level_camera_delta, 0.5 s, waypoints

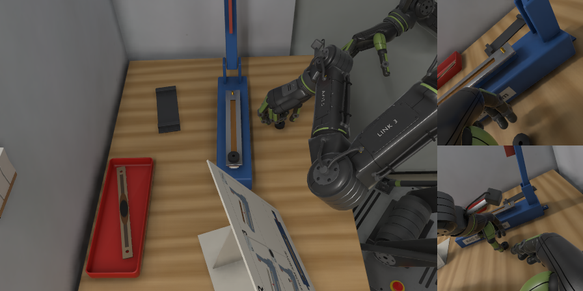R 331 706 809, -24 47 -85, -94 10 32, 96, tips 15 -12 123, 21 106 124, 4 106 125, -13 107 122, -28 104 102. L 124 803 740, 0 100 1, 100 0 -1, 47, tips 15 -16 124, 24 -78 125, 6 -78 125, -10 -40 66, -22 -39 59. Base. Camera 839, -4 78 63, 100 5 0

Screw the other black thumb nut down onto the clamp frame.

R500500500500500500500t500500500 L500520500500501500485t500493500i500510500m500510500r501501500l500500500 B501500499
